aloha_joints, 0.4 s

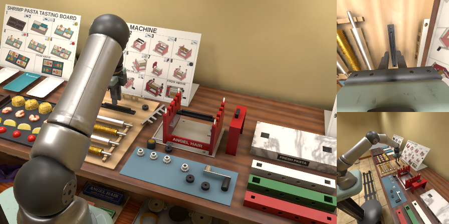R joints -1 57 27 74 -27 56 -57, 649 185 61, 0 0 -100, 100 1 0, 22. Torso joints 589. Base. Camera -286 -372 777, 76 28 -59, 35 -94 2
[-0.025, 0.991, 0.473, 1.290, -0.479, 0.975, -0.995, 0.20, 0.589, 0.000, 0.000, 0.000]

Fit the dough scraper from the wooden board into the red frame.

[-0.032, 1.035, 0.457, 1.288, -0.492, 0.932, -0.990, 0.20, 0.589, 0.000, 0.000, 0.000]
